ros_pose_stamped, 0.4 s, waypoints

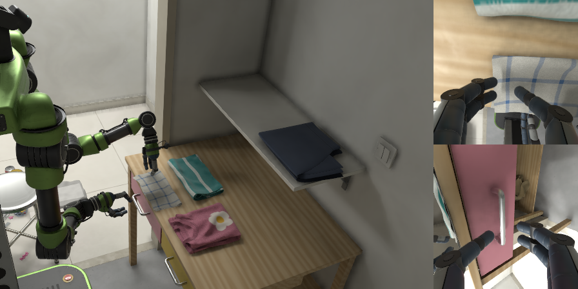R 420 72 690, 82 12 -56, -55 -8 -83, 34, tips 0 -26 146, 12 25 147, -12 25 147. L 563 153 787, 0 4 -100, 0 -100 -4, 25, tips 0 22 145, 12 -21 146, -12 -21 147. Base. Camera -46 -1356 2104, 43 69 -58, 88 -46 10
right_pose: {position: {x: 0.4196, y: 0.0721, z: 0.6900}, orientation: {x: -0.666, y: 0.579, z: -0.307, w: 0.357}}
right_gripper: {position: 0.0345}
right_thumb: {thumb_x: 0.0000, thumb_y: -0.0264, thumb_z: 0.1457}
right_index: {index_x: 0.0115, index_y: 0.0253, index_z: 0.1465}
right_middle: {middle_x: -0.0115, middle_y: 0.0251, middle_z: 0.1466}
left_pose: {position: {x: 0.5629, y: 0.1534, z: 0.7874}, orientation: {x: -1.000, y: 0.002, z: 0.001, w: 0.021}}
left_gripper: {position: 0.0254}
left_thumb: {thumb_x: 0.0000, thumb_y: 0.0217, thumb_z: 0.1452}
left_index: {index_x: 0.0115, index_y: -0.0210, index_z: 0.1464}
left_middle: {middle_x: -0.0115, middle_y: -0.0206, middle_z: 0.1465}
base: {forward: 0.0000, left: 0.0000, turn_left: 0.000}

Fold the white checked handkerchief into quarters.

right_pose: {position: {x: 0.4196, y: 0.0720, z: 0.6900}, orientation: {x: -0.666, y: 0.578, z: -0.307, w: 0.357}}
right_gripper: {position: 0.0340}
right_thumb: {thumb_x: 0.0000, thumb_y: -0.0256, thumb_z: 0.1457}
right_index: {index_x: 0.0115, index_y: 0.0247, index_z: 0.1465}
right_middle: {middle_x: -0.0115, middle_y: 0.0249, middle_z: 0.1465}
left_pose: {position: {x: 0.5643, y: 0.1513, z: 0.7733}, orientation: {x: -1.000, y: 0.001, z: 0.001, w: 0.021}}
left_gripper: {position: 0.0252}
left_thumb: {thumb_x: 0.0000, thumb_y: 0.0216, thumb_z: 0.1453}
left_index: {index_x: 0.0115, index_y: -0.0209, index_z: 0.1464}
left_middle: {middle_x: -0.0115, middle_y: -0.0204, middle_z: 0.1466}
